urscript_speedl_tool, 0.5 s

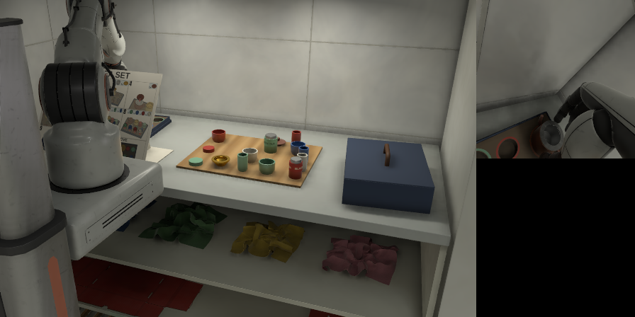R -492 516 1707, -1 100 3, -29 -3 96, 40, tips 21 24 177, 21 109 178, 9 62 105, -14 57 94, -30 56 84. Base. Camera 580, 0 40 92, 100 0 0

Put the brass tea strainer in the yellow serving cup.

speedl(in_tool([-0.043, -0.062, -0.106, 0.00, 0.00, 0.00]), a=5)
rq_move(174)
set_thumb([0.000, -0.004, 0.000])
set_index([0.000, 0.005, 0.000])
set_middle([0.000, 0.000, 0.000])
set_ring([0.000, 0.000, 0.000])
set_little([0.000, 0.000, 0.000])
set_base([0.000, 0.000, 0.000])
